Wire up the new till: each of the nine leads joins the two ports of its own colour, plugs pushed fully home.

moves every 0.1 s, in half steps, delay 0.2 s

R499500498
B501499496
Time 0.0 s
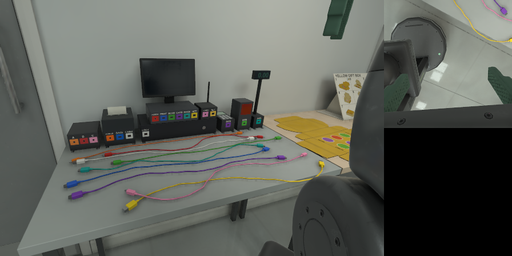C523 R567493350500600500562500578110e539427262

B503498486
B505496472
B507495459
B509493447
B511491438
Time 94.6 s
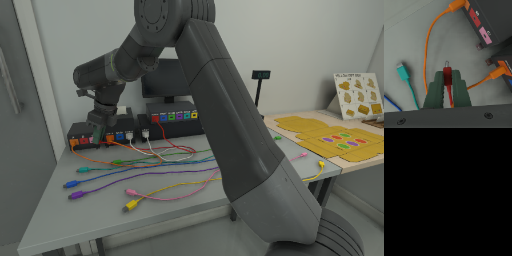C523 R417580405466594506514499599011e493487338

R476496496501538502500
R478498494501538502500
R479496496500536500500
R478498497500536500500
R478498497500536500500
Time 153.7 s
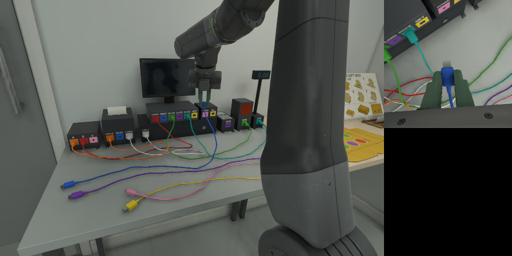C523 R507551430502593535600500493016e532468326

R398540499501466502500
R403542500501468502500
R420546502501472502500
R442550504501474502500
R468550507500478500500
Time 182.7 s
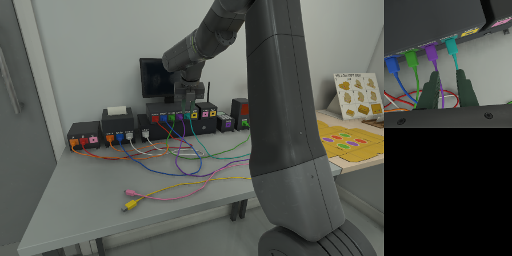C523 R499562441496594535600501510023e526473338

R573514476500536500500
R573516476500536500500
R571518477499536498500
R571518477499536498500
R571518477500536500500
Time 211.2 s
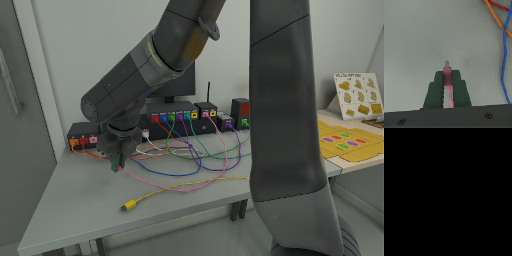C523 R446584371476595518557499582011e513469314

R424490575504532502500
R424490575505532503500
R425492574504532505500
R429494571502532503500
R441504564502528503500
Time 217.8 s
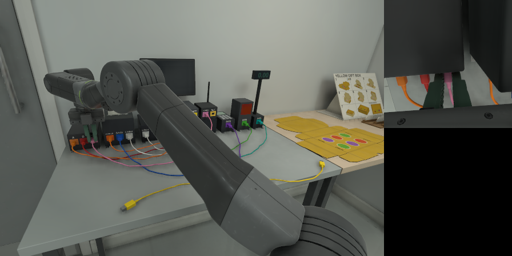C523 R406587418500600505594499534011e470519351

hold
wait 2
R501502504
R502502503
R503502500
R504500499
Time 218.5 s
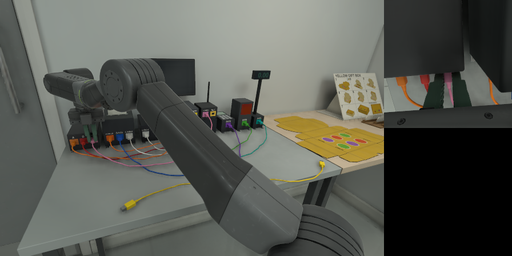C523 R406587418500600505594498534011e470518350

R504500499498500501510
R503500498497500500507
R503500498499500498500
hold
hold
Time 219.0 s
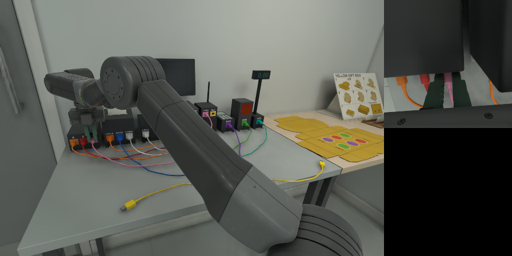C523 R406587418500600504594499534011e471517350

hold
hold
R503498500
hold
hold
R502500499508500504500
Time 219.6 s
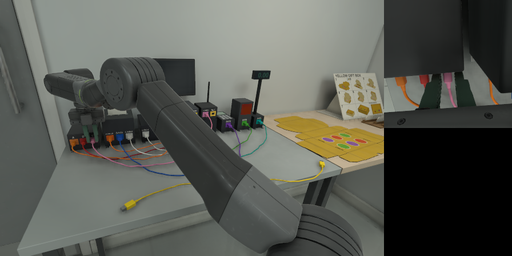C523 R406587418500600504594498534018e471517350

R502502499516500508500
R502500499521500511500
R501502502524500512500
R501502502523500510500
R500500500519500508500
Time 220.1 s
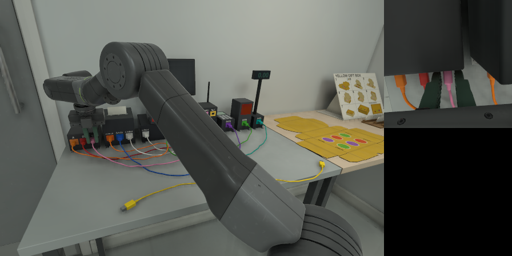C523 R406588418494599516594500534018e473510346

R500498500512500506500
hold
hold
R504498499500500500482
hold
hold
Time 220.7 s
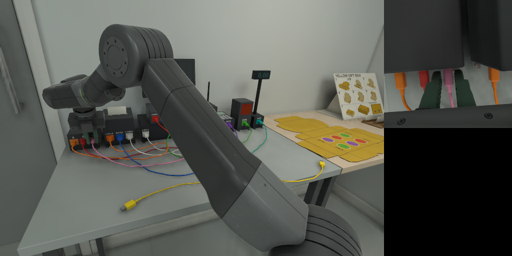C523 R406589419490596528594500534018e476504342

R502498499
hold
hold
hold
R500500503508500504500
R499500506515500506500
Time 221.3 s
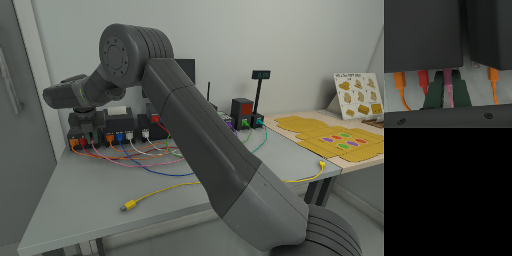C523 R406589419490596528594500534011e476504342

R495500514512500506500
R493498521
R493498521
hold
R496498508502498503500
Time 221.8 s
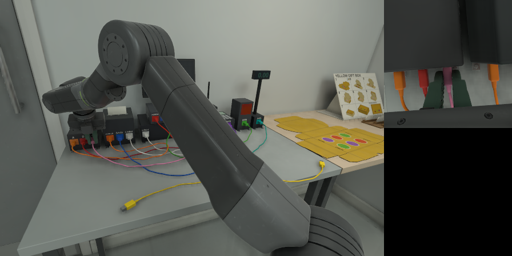C523 R406589419488594533594500534011e476503341

R500498497501500502500
R502498496
hold
hold
R503498500500500500510
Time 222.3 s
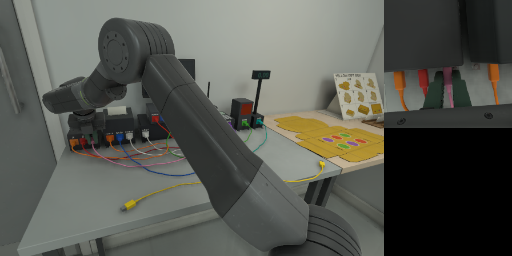C523 R406589419488593534594500534011e477502340

R503498500500500500507
hold
hold
hold
hold
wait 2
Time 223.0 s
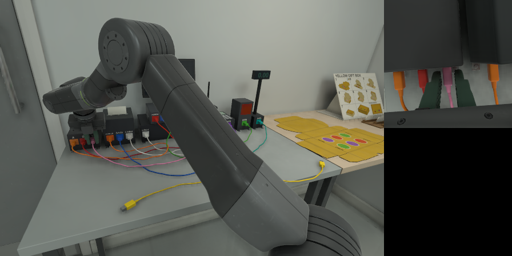C523 R406589419488593533594500534018e477502340

R505482491
R511464481
R527448466500504500500
R546446459498508501500
R578456470498512501500
R603472485500512500510
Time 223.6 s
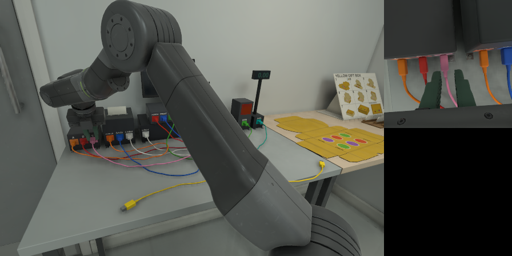C523 R410581414488593534595500532018e480497337

R613482495499512498500
R615482494499512498500
R615484494500512500500
R615486494500512500500
R615488494499512498500
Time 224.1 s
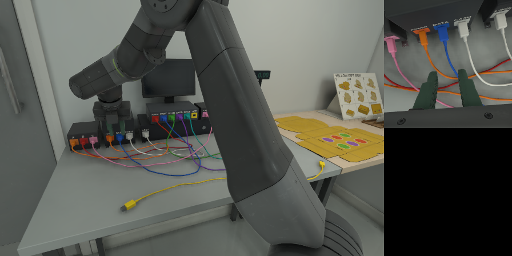C523 R441574410492594534598501520028e501479329

R615492494499512498500
R615496494500512500500
R615500494500512500500
R615504494500512500500
R613506492499512498500
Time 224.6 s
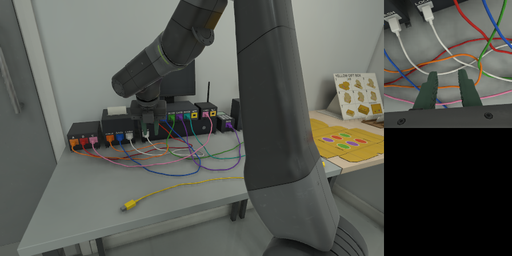C523 R468573409495594535599501510028e515471325

R613506492500512497500
R615506494502512499500
R615506494500512500500
R613508492499514498500
R612508494499514498500
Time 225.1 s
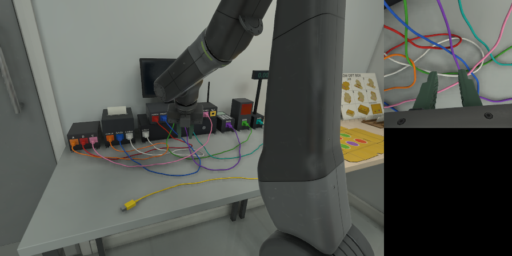C523 R502575407500594535600501498028e532466318

R612508494500512500500
R615506494500512500500
R615506494500512497500
R612508494500512497500
R612508494500512500500
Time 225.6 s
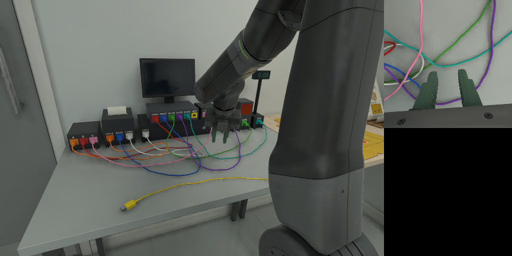C523 R533577405504594534599501487028e540464315

R613506495500512500500
R613508495499512498500
R612508494499512498500
R612508494499512498500
R615508494500514497500
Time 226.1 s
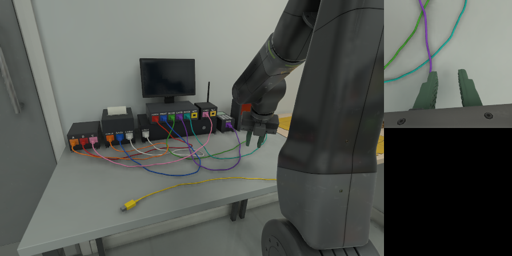C523 R561580404507594533597501477028e546464315

R613508495500514497500
R613508495499512498500
R613506495500512500500
R613506495500512500500
R612508494500512497500
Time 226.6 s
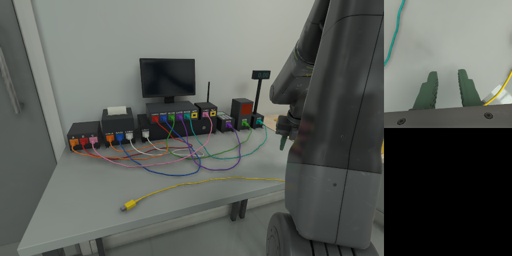C523 R595582402511594532594501465028e555466322

R605510494500512497500
R593510496499510498500
R569512497499508498500
R543514497
R520510497
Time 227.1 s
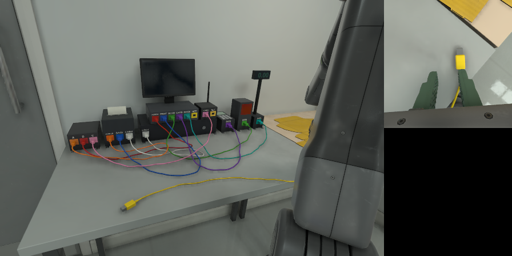C523 R619585401514594530590501457028e564469329

R504502499500502500500
hold
hold
hold
hold
R497500500
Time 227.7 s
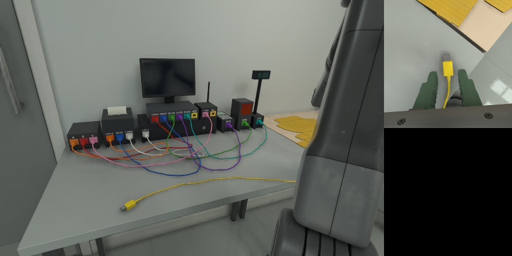C523 R623586400515594530589500455028e568470331

hold
hold
R497498500
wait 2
R501510502502500499500
R502522506
R502532506
R502534506
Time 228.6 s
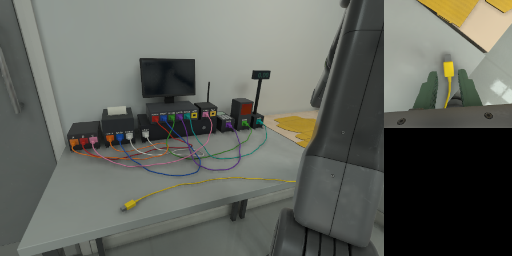C523 R623587401515594531589500455028e568470332

R501532502
R500526500
R499514498
hold
hold
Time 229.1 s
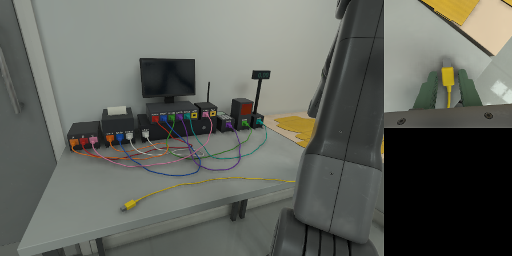C523 R624596402515594531589500455028e571474339

R499498498502500499472
hold
hold
hold
hold
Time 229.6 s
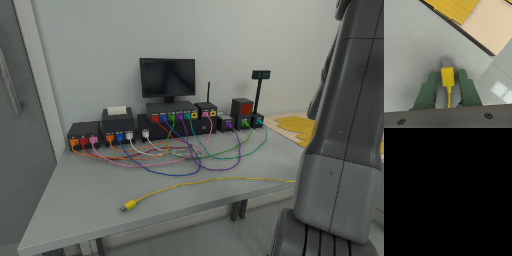C523 R624597402516594531589500455028e571474338

hold
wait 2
R499482498500498500500
R496464501
R485446504500492500500
R469436512500484500500
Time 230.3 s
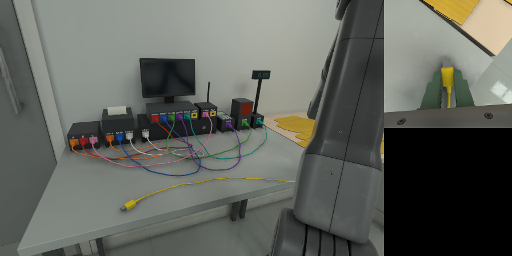C523 R624595402515594531589500455016e571473338

R441448528500480500500
R416466543500480500500
R406476548500480500500
R406478548501478502500
R406478548503478500500
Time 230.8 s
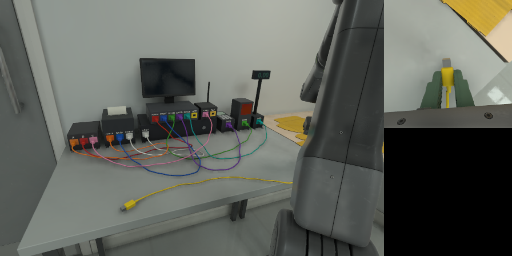C523 R612582408511594533595500468016e563469331

R405476547503478500500
R403476548501478502500
R405476547501478502500
R406476548500480500500
R405476547500480500500
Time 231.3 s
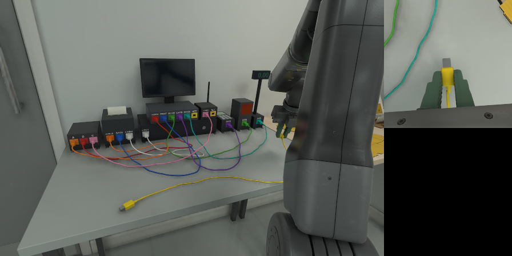C523 R587576422505593535599500488016e554468331

R405478547501478502500
R407476547503478500500
R407476547503478500500
R406476546501478502500
R406476546501478502500
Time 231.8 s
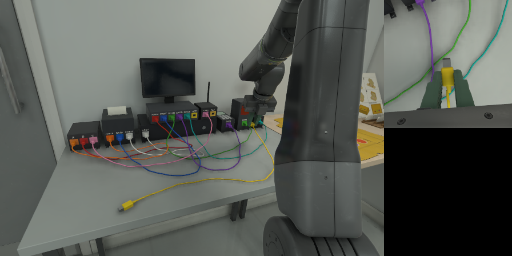C523 R561570435498593536600500507016e547470335

R409480546501480502500
R419492543500482500500
R436506535500482500500
R461524525503486500500
R484534518503490500500
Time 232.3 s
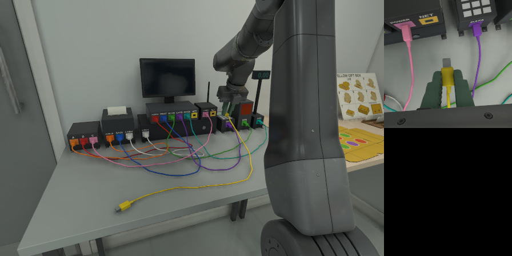C523 R537566448491593535596500526016e540473343

R492526516
R494510518
hold
R498498501
hold
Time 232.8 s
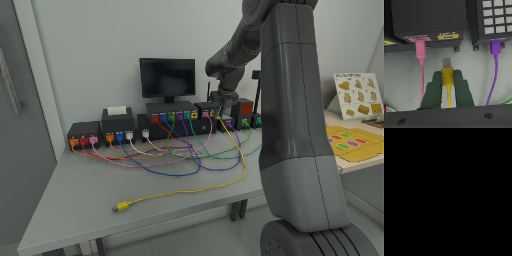C523 R530572455488593535594499534016e537478351

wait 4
R503498498
hold
hold
R499498498
hold
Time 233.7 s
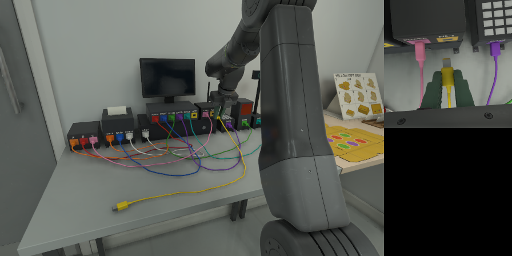C523 R531572455488593535594499534016e537478350

R499498506
R496500518500498503500
R495502527
R495500527
R493498523
R490498520
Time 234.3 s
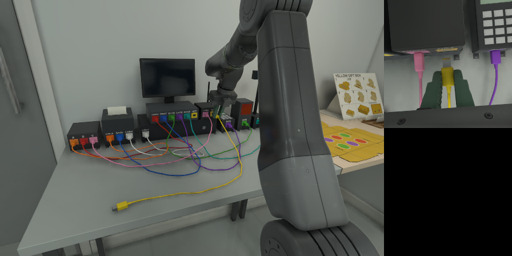C523 R530572459487593534594501535016e537480354

R490498520
R490498523
R488498527
R486498534
R486500534
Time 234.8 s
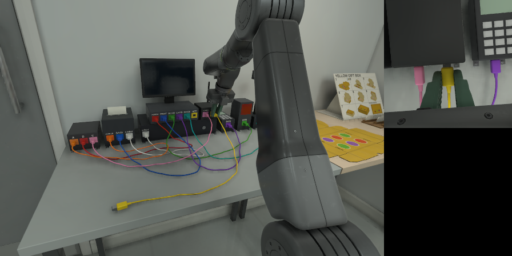C523 R529572463487594532594501535016e536483358

R488500530
R490500520
R497498505506500501500
R500498497504500499500
R499498496503500500500
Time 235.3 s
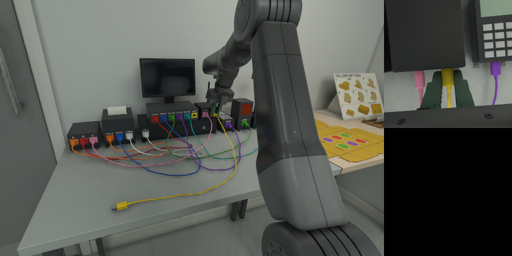C523 R528572464488594532594501535016e536484359

hold
hold
R499498498501500502510
R499498498500500500507
hold
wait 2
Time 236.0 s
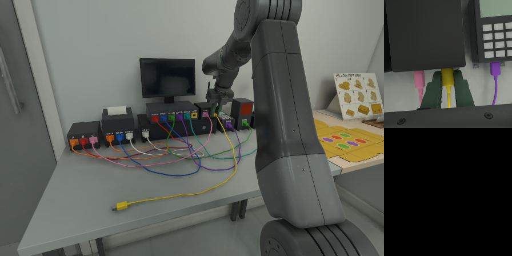C523 R528572464488594533594500535016e536483358

hold
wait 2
R503484490
R504468482501496502500
R505456461501486502500
R502456440500476500500
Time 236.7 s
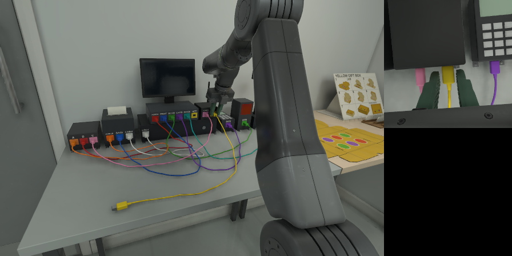C523 R529569462487594533593500536023e536481356

R479474425500468500500
R455500413499464498506
R441516409499464498500
R440516407500464500500
R441516409500464500500
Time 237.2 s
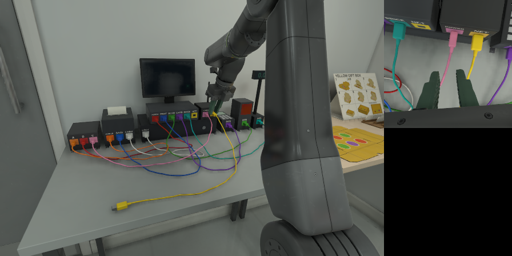C523 R523565445480594529581500558023e538474344

R441516409500464500500
R441518409500464500500
R443516408500464500500
R443516408499462498500
R443516408498462501500
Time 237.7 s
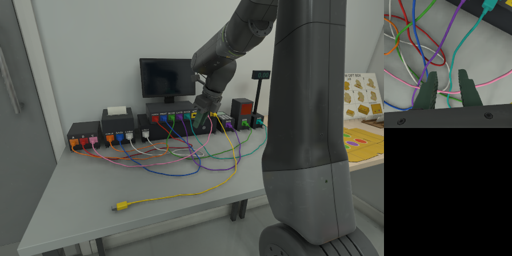C523 R505570418471594520554499584029e535468327

R444518409498464501500
R444516409500464500500
R444516409500464500500
R444516409500464500500
R444518409500464500500
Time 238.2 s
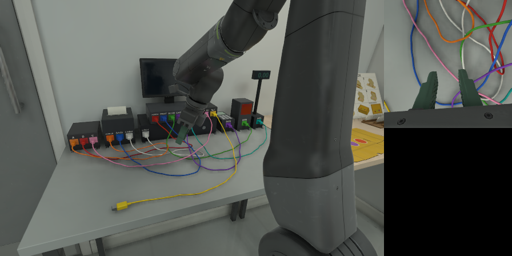C523 R491574396467594510526499597029e535465319

R444518409498464501500
R444516409497464500500
R444516409499464498500
R444516409500462500500
R447518409498464501500
